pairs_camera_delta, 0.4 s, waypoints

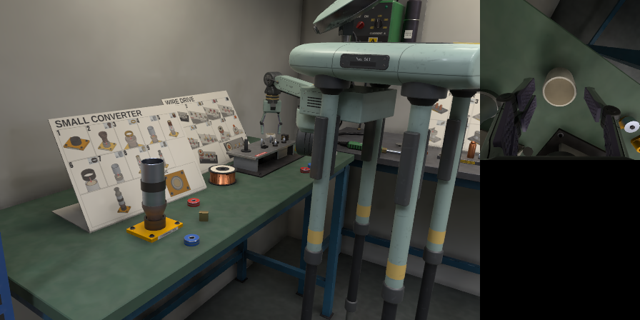R 150 -144 1859, -3 96 28, 100 3 -1, 68. Base. Camera 449, 3 -96 -28

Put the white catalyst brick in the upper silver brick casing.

position x=-1 y=+9 z=+2 rotation rx=+0.0 ry=+0.0 rz=+0.1 | base forward=+0 left=+0 turn_left=+0.0
